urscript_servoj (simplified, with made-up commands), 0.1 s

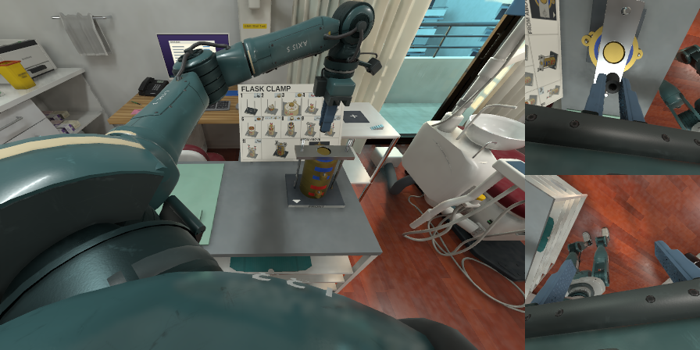R joints -14 135 43 92 -44 105 -149, 373 -303 476, 0 0 -100, 0 -100 0, 110. L joints 95 39 -79 79 -88 105 -8, 534 232 274, -1 0 -100, -75 -66 1, 19. Torso joints 480. Base. Head 42 45. Camera 90 55 530, 52 47 -71, 67 -74 0
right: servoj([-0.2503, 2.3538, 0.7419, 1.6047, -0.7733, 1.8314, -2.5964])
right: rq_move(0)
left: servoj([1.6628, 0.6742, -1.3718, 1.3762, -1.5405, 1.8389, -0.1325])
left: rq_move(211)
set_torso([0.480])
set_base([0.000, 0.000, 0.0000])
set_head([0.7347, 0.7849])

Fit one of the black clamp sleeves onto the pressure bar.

right: servoj([-0.2504, 2.3534, 0.7419, 1.6044, -0.7725, 1.8316, -2.5965])
left: servoj([1.6683, 0.5042, -1.3883, 1.1798, -1.5763, 1.8110, -0.1642])
left: rq_move(223)
